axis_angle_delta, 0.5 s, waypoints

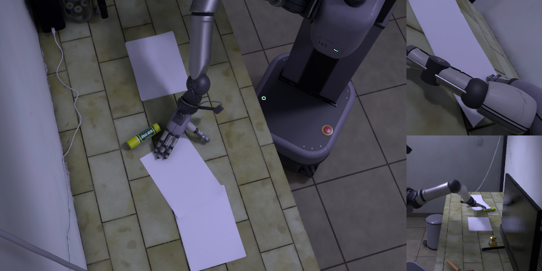R 586 -278 739, 19 -1 -98, 98 -7 19, 81, tips 97 9 56, 21 116 87, 4 127 88, -14 117 87. Camera 1119 12 2273, -35 -14 -93, -48 88 5

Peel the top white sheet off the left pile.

position: 0.0 -0.1 1.2; rotation: 0.09 0.99 -0.07 0.9; thumb: -0.1 0.0 0.0; index: 0.1 0.3 -0.3; middle: 0.0 0.0 0.0; ring: 0.0 -0.1 0.1
